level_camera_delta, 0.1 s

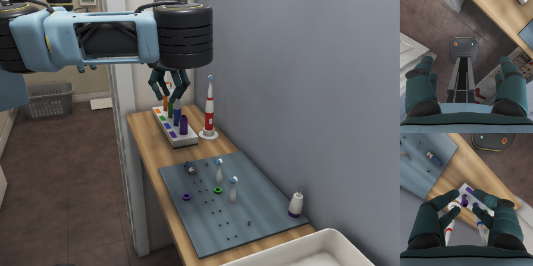R -82 305 782, -1 100 1, -89 -2 45, 23, tips 19 -19 131, 19 19 131, -19 19 131, -19 -19 131. L -348 217 786, 0 100 0, 83 0 -56, 112, tips 19 66 131, 19 -66 131, -19 -66 131, -19 66 131. Base. Camera 494, 1 48 88, 100 -2 0

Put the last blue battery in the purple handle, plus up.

R522545444499470500501t500499500i500500500m500501500r500500500 L500500500500500500500 B500500500
